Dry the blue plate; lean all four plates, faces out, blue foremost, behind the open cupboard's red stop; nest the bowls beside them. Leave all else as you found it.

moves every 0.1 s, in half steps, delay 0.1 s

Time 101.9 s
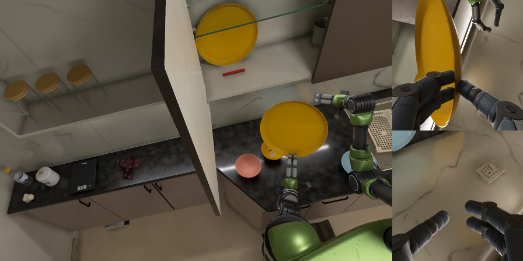C556 R597765455434545560428439467020t500481646i512518647m488518647e628794359 L557773384516449584520585548000t500507645i512491647m488492646e514809250

R530578526477506503500 L568370437551514487500t500482492m500522487
R526582522476506505500 L566370439549514486500
R523586519476506505500 L565368440548514482500
R522594515475506506500 L558366448543512478500t500479490i500523486m500520489
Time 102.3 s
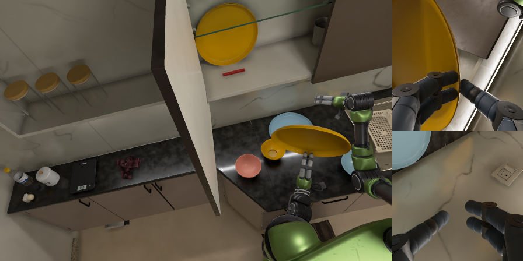C556 R602778460435551556429434478020t500481646i512518647m488518647e631794359 L568752374517427566530568567000t500509646i512493645m488494645e510810256

R522602512473508505500 L548364458539508474500
R519610507473508505500 L535366475532502467500t500475486i500520488m500518490
R517614502473508505500 L521370495523496461500
R517614497473510505500 L502378518512490456500
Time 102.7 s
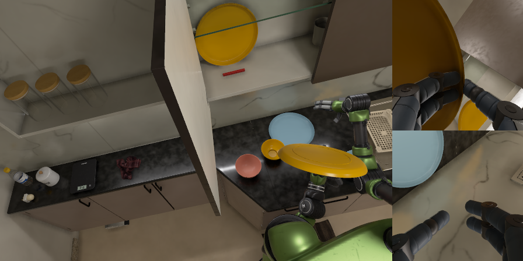C556 R605795462435557551430429491020t500481646i512518647m488518647e633795358 L575730368507413548542546578000t500511647i512495644m488495644e514814269

R518610492473510505500 L485390539500484453500
R518602487476510505500 L470404557490482452500t500475486i500519489m500516491
R517596483478510506500 L461418570483482451500
R515588481480510506500 L454432580476482450500
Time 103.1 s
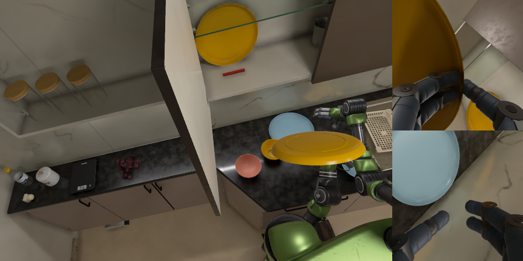C556 R608813461436562546432427505020t500481646i512518647m488518647e634796356 L572712375480414547545534582000t500511647i512494644m488495644e531816288

R514584480482510505500 L450442585469484451500
R512580481483510503500 L447448588465486453500
R514578480483510503500 L449452589463488454500
R514576480483510503500 L447450588461490454500
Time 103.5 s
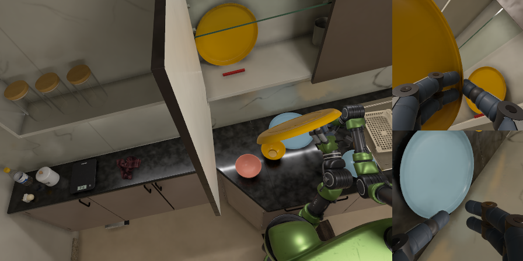C556 R611826459437564543435426515020t500481646i512518647m488518647e636798353 L565704387456429555547534582000t500510646i512494644m488495644e549810308

R514574480483510503500 L447450588459492456500
R512574478483508503500 L445446581459494456500t500475486m500515493
R511572480483508503500 L447444574461496460500
R509564481486508503500 L449444559465498464500
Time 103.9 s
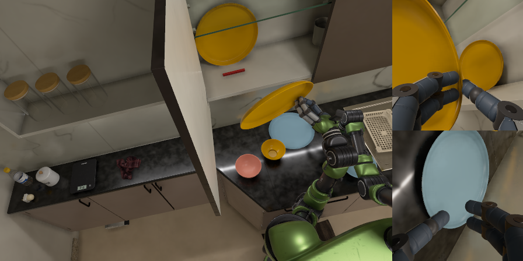C556 R613840455437567539438426527020t500481646i512518647m488518647e637799352 L555696404436459565553538576000t500510646i512493645m488495644e563796329

R507554484489508503500 L455450548471498470500
R505540486490506502500 L463458533478498477500
R504528490 L472468521484498485500
hold
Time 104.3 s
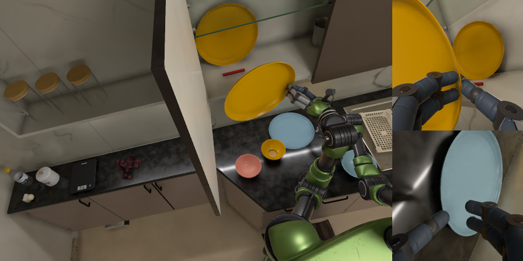C556 R615849453438569537440428534020t500481646i512518647m488518647e637799352 L549689412430481569558540570000t500509646i512492645m488496644e569778347

R501504496 L490490502
hold
L496498496499500501500i500522488m500513493
hold
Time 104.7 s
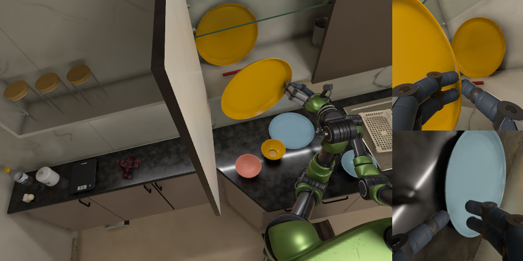C556 R615850453438569537440428535020t500481646i512518647m488518647e637799352 L547688413430485569559541569000t500509646i512492645m488496644e569774350

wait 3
R497498497
R494498497 L496500496
R493498499
Lt500475485m500512494
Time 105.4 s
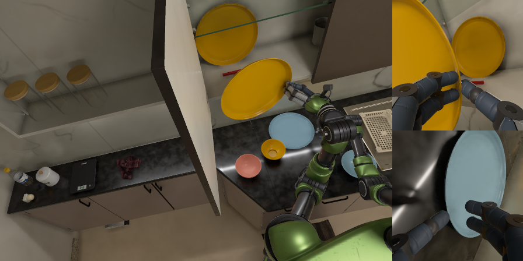C556 R615850453438569537440428535020t500481646i512518647m488518647e637799352 L547688413430485569559541569000t500509646i512492645m488496644e569774350

L496498496
hold
hold
R496502499499500499500 L495496509497504500500
